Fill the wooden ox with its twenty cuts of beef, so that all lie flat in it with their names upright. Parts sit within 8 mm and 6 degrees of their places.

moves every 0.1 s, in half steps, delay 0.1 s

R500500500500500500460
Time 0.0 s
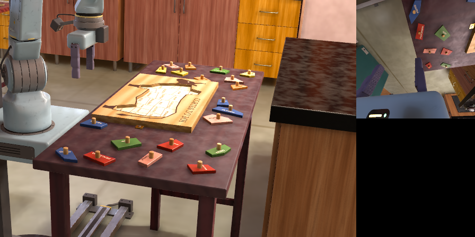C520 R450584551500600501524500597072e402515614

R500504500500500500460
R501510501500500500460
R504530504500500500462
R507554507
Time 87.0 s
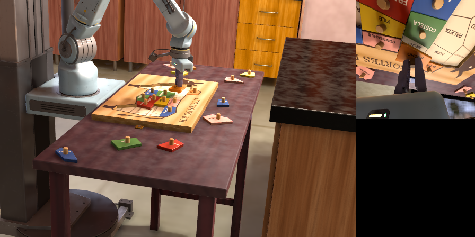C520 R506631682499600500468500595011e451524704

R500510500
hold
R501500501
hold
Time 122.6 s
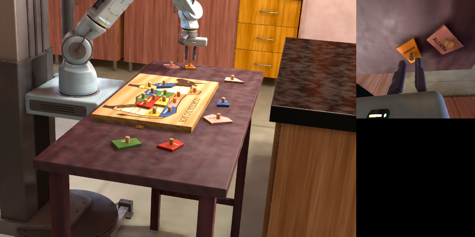C520 R517636797499600498401500510020e475535749

hold
R499506499
R499512499
R501520499
R503522500
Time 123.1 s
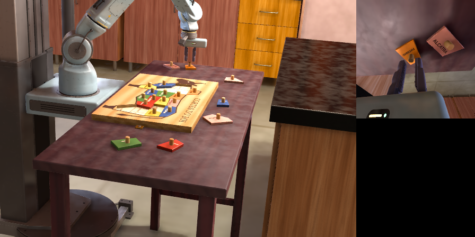C520 R517638797499600498401500510020e476535749

R503520500
R504516499
hold
hold
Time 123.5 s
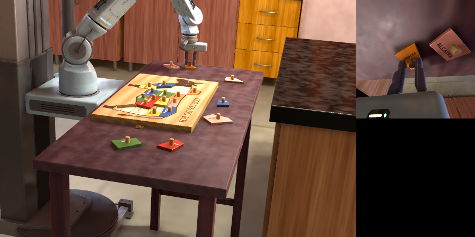C520 R518642796499600498401500510020e478537750

R500500500500500500489
hold
hold
hold
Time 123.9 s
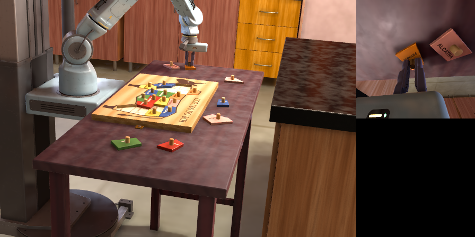C520 R518642796499600498401499510012e478538750

hold
R500500500500500500497
hold
hold
R500484500
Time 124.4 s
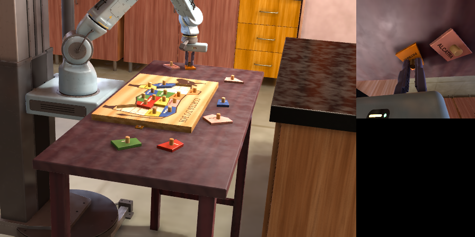C520 R518642796499600498401500510011e478538750

R500466500
R499446496
R497440489500504500500
R491442466500514500500
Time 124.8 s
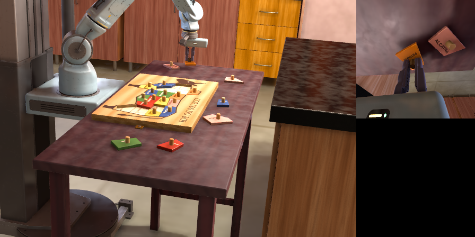C520 R518635796499600498401500510011e475535748

R483456439500524500500
R476474410500536500500
R473486390500544500500
R468492380500548500500
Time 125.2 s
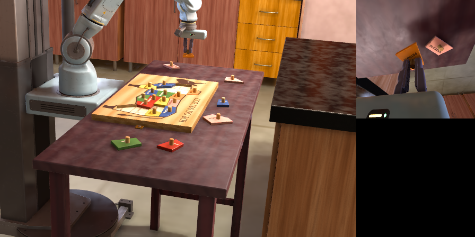C520 R515625784500600498404500527011e465526741

R467494379499548501500
R468496380499548501500
R470496382500548500500
R470496382500548500500
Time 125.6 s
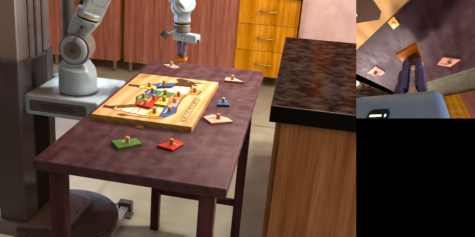C520 R507624758499600499420500560011e452519732

R468496380500548500500
R470498382499546501500
R468498377499548501500
R468500380500548500500
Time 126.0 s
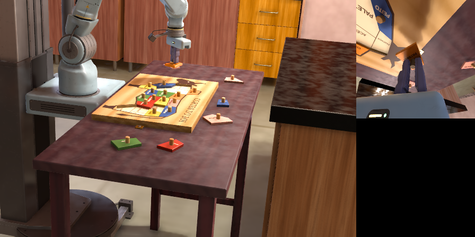C520 R501623732499600499447500585011e442516726

R468502380500548500500
R468502380499548501500
R468502380499546501500
R468504380500546500500
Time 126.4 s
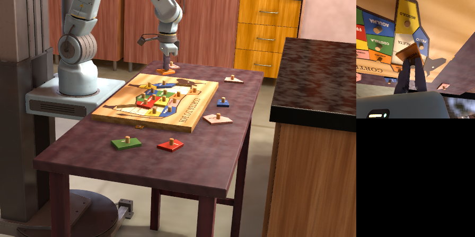C520 R493623706498600500481499598011e438515721

R468504377500548500500
R470504382499548501500
R467506382497548500500
R467508379499548499500
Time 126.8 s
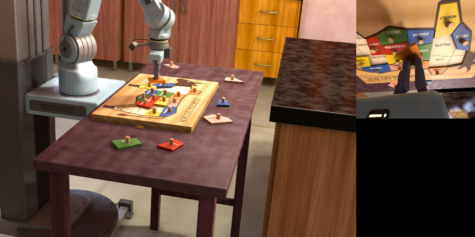C520 R486624680498600501517499599011e438517713

R470508382500546500500e509520442
R474514394500542500500e512522442
R476522416500536500500e513522449
R485530444499524501500
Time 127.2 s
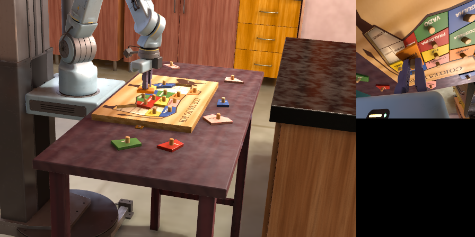C520 R480626655499600501549499587011e441521701

R492534470499512501500
R498530490
R499522499
hold
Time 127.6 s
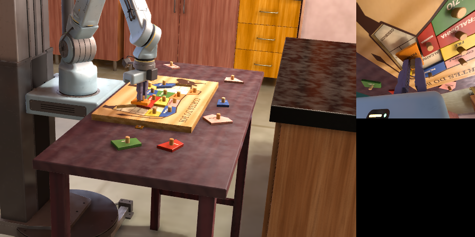C520 R477633647498600501559500580011e444525694

R500504500
R500500500
hold
hold
R499504499499500499500
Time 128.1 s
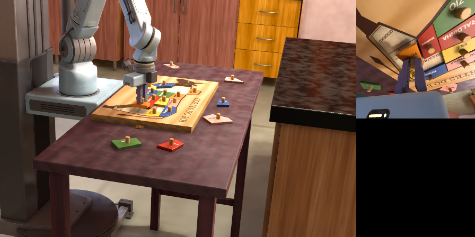C520 R477634647498600501559500580011e445525693

R497508497
R497510497
R499510499
R500510500
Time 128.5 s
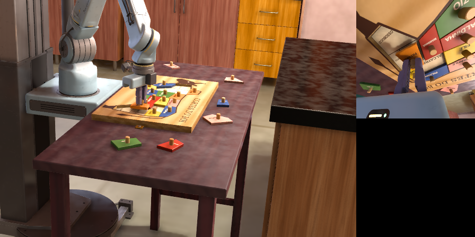C520 R477636647499600500559500581011e445526692

R501510501500502500500
R503510503
R504510504
R504508504
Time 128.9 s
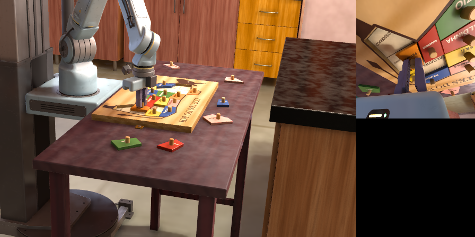C520 R477638647499600500560501580011e446527691

hold
hold
R500500500
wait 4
R500500500500500500509
hold
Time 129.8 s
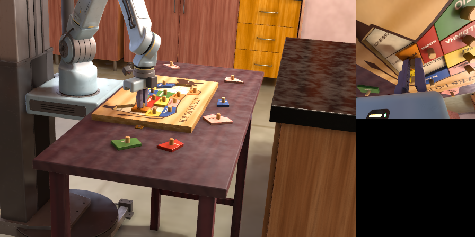C520 R478638647499600500560501580011e446527691

hold
hold
R501496501
R503486506
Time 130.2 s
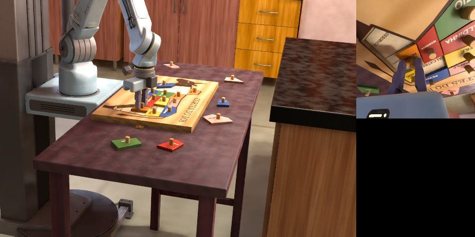C520 R478639647499600500560501580020e446527691

R501472501
R500460492
R498458470500502500500
R496460441500506500500
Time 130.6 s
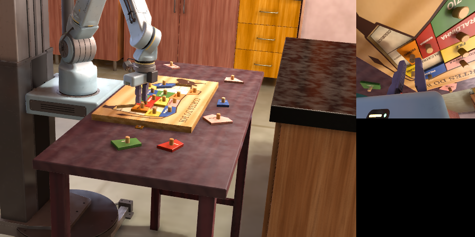C520 R478633647499600500560500580020e444525694

R494470417500510500500
R491482400500512500500
R491490391500512500500
R491494388500512500500
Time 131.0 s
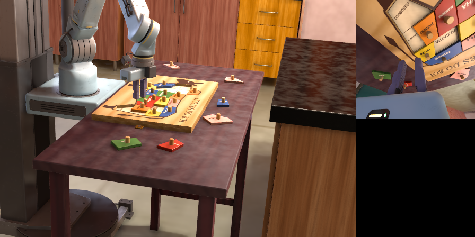C520 R477626631499600500565501576020e444528688

R491498388500512500500
R490504393500512500500
R490512390500512500500
R491520391500512500500
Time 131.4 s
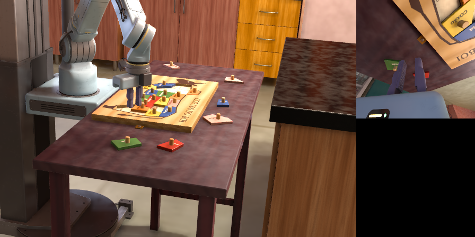C520 R475626607499600501572501570020e446538673

R493530404500510500500
R493536421499508499500
R496534446499506499500
R498524473
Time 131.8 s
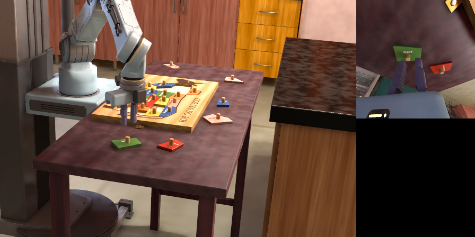C520 R473632586499600501577500564020e447555658

R501516490
hold
R500502500
hold
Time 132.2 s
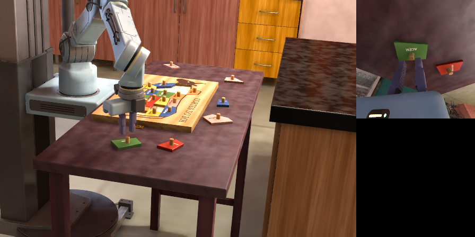C520 R473635582499600501577500563020e448559655

hold
R500506500
R500514500500502500500
R499520501
R497522500
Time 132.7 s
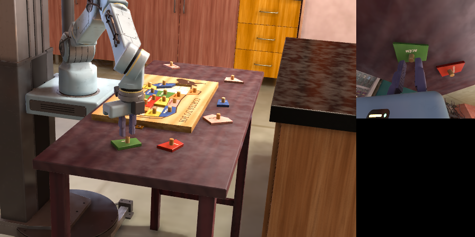C520 R473637582499600501578500563020e448560655

R497520497
R497516497
R499508499
hold
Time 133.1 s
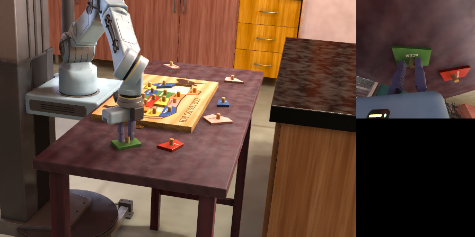C520 R472641582499600501578501563020e448561654

hold
R500500500500500500489
hold
hold
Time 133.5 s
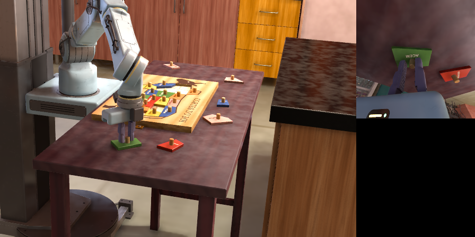C520 R472641582499600501578501563015e448562653

hold
hold
R500500500500500500497
hold
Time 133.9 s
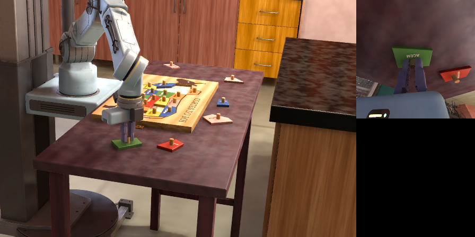C520 R472641582499600501578501563011e448562653

hold
R500484500
R500466500
R500448503500498500500
